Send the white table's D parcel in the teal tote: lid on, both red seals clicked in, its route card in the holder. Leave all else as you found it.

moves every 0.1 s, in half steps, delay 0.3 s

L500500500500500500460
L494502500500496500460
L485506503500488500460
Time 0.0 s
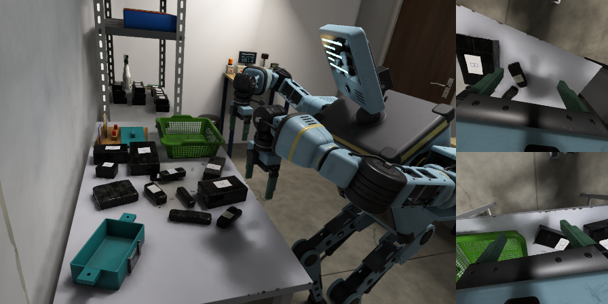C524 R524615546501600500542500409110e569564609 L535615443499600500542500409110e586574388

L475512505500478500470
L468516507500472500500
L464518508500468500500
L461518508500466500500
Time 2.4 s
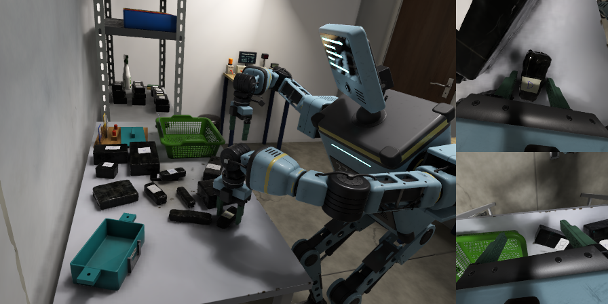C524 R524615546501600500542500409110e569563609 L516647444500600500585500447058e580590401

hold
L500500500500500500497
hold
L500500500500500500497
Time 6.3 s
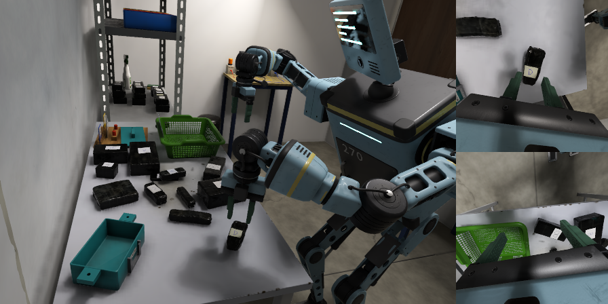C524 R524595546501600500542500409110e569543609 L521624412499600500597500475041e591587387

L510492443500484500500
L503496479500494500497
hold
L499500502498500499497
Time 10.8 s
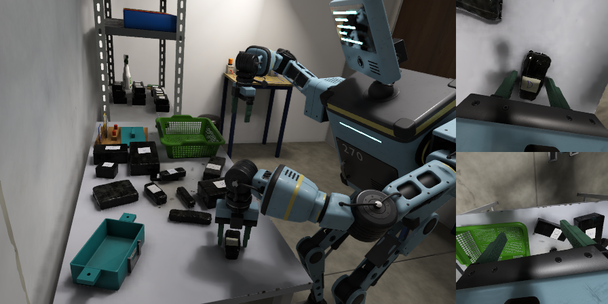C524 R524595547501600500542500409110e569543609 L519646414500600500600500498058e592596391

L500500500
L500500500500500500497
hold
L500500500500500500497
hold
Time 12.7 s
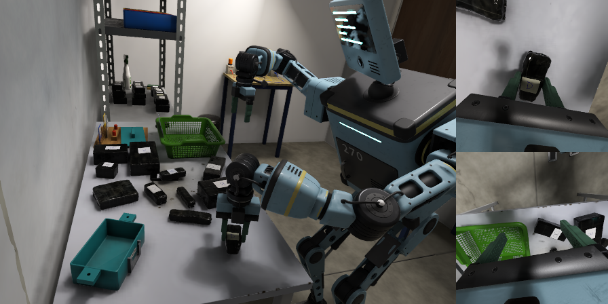C524 R524595547501600500542500409110e569543609 L519639413500600500600500498043e592594390

L520456409
L520460416501498498500
L514468435
L510480455
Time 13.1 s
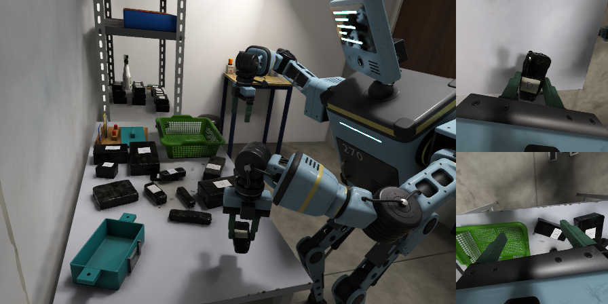C524 R524595546501600500542500409110e569543609 L523626397500600500600500500043e595587380

L504490477
hold
hold
hold
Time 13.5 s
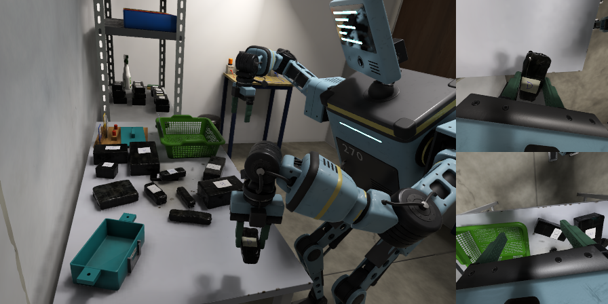C524 R524595546501600500542500409110e569543609 L526620385500600500600500501043e599584374

hold
B506498498
B516495496
B528492493
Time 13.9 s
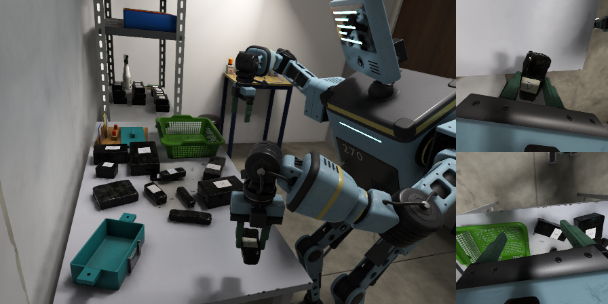C524 R524595547501600500542500409110e569543609 L526619384500600500600500501043e599584374

B539489490
B548486487
B554483485
B558482484
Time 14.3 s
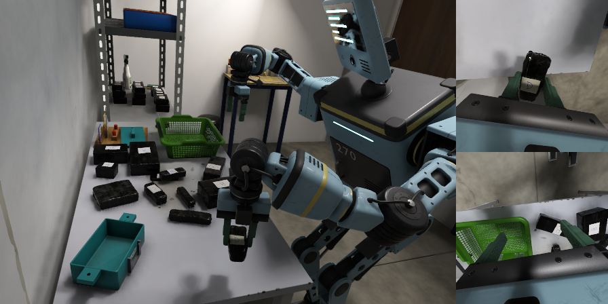C524 R517595547500600500540500409110e564543609 L515619385500600500600500499043e591584373

B560482484
B560482484
B557482485
B553484486
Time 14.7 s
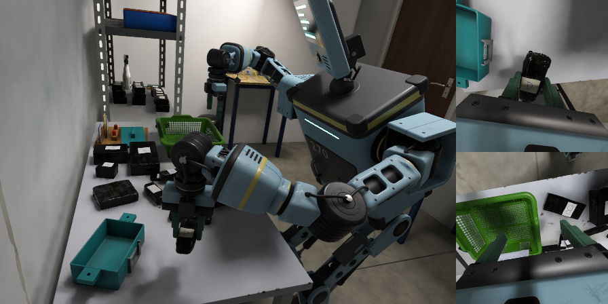C524 R494595551500600500536500407110e545543610 L485619389500600500600500495043e562584373

B546486487
B538489489
B528492493
B517495496
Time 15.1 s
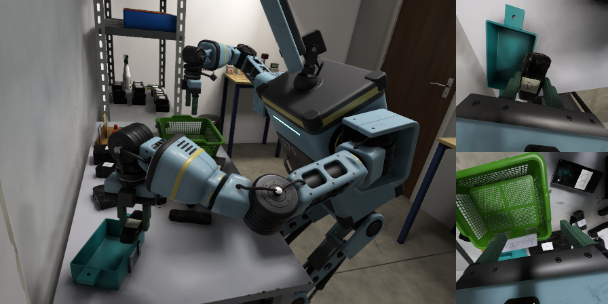C524 R470596555501600500532500405110e524543612 L454620394500600500599500490043e530584375

hold
hold
hold
hold
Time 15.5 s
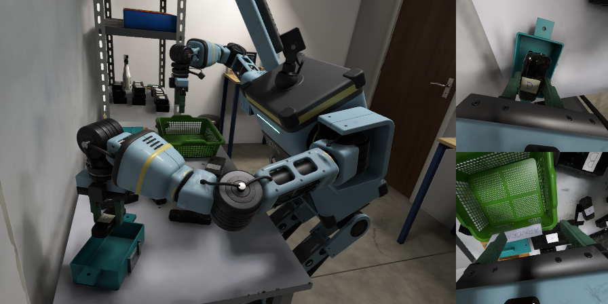C524 R460596557501600500530500405110e514543613 L441620396501600500599499488043e513584376

hold
hold
hold
L501502498
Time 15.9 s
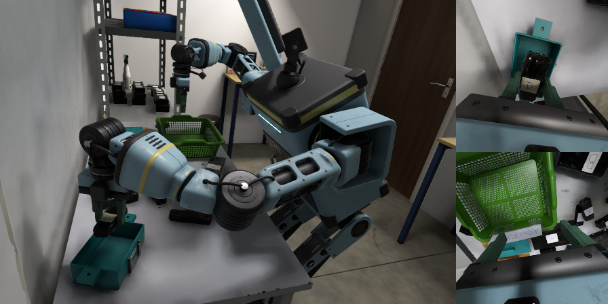C524 R461595557501600500530500405110e514543613 L442619396500600500599500488043e514584376

L500522494
L501546490
L502566489500498500500
L504576490
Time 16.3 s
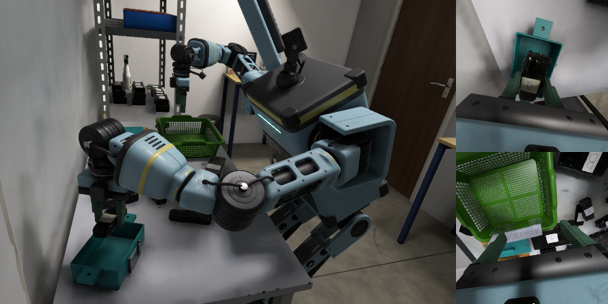C524 R461595557501600500530500405110e514543613 L442620396500600500599500488043e514584376

L502576494
L500568497
L500552500
L500536500499500502512
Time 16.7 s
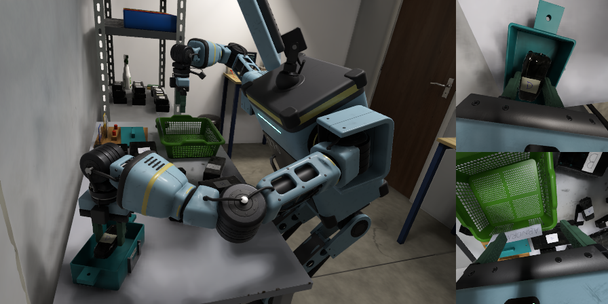C524 R461595557501600500530500405110e514543613 L442635393500600500599500489043e516591375

L500518500
hold
L500500500
hold
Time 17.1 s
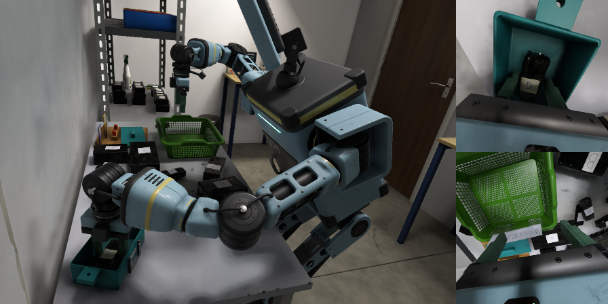C524 R461595557501600500530500405110e514543613 L442646393500600500599500489055e517596376

hold
L500478500
L500452500e497474492
L500430500e492462491
L500422500500502500487
L500426497500512500500
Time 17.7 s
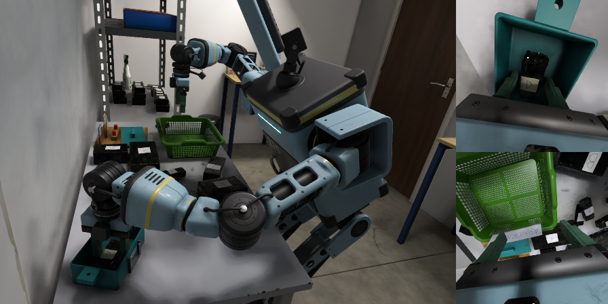C524 R461595557501600500530500405110e514543613 L442642393500600500599500489055e517596376

L501436493501524498500
L501456493501532498500
L501476493500534500500
L502490491500534500500
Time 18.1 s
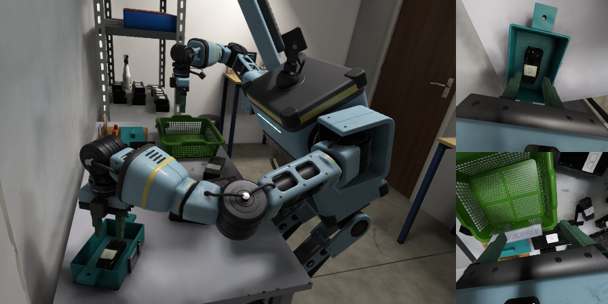C524 R461595557501600500530500405110e514543613 L442626393500600500598500482042e516588374

L504496493500534500500
L504498493500536500500
L502500491500536500500
L502500491500534500500
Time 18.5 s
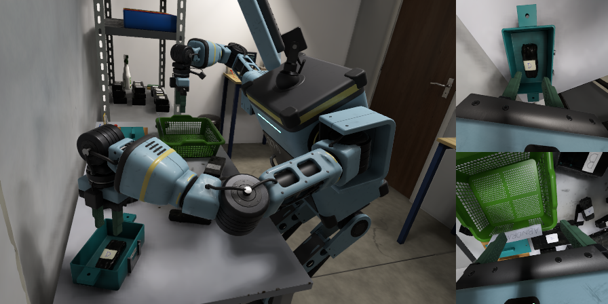C524 R461595557501600500530500405110e514543613 L442621391500600500591500458042e515584373

L502500491500534500500
L501500493500534500500
L501500493500534500500e504490493
L502500491500536500500
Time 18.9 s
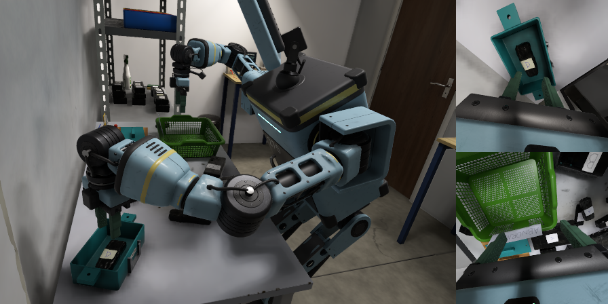C524 R461595557501600500530500405110e514543613 L443621389500600500576500435042e516584372

L502500491500536500500
L502502491500534500500
L502500491500534500500
L504500493500534500500
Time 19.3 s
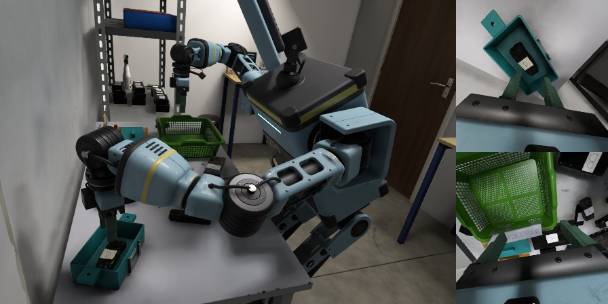C524 R461595557501600500530500405110e514543613 L444621388500600500555500417042e517582371

L502500494502534501500
L501502493502536501500
L502500491500536500500
L502500491500534500500
